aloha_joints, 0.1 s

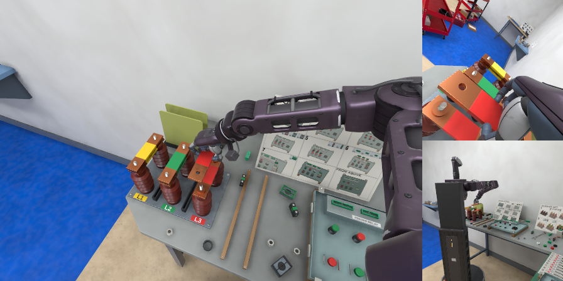R joints 93 41 -115 106 81 -31 8, 486 -53 227, 0 0 -100, 50 87 0, 22, tips 14 15 92, 14 62 92, 5 38 52, -9 36 47, -17 32 45. Torso joints 815. Base. Head -9 49. Camera 129 -14 714, 65 -10 -75, -15 -99 0
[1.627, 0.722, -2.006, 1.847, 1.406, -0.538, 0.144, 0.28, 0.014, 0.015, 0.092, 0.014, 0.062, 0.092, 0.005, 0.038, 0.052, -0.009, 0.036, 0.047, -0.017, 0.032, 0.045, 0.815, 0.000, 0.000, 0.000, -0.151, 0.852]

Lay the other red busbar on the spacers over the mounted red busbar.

[1.607, 0.723, -2.010, 1.838, 1.408, -0.526, 0.132, 0.09, 0.015, 0.031, 0.087, 0.017, 0.047, 0.085, 0.005, 0.037, 0.053, -0.009, 0.036, 0.047, -0.017, 0.032, 0.046, 0.816, 0.000, 0.000, 0.000, -0.151, 0.852]
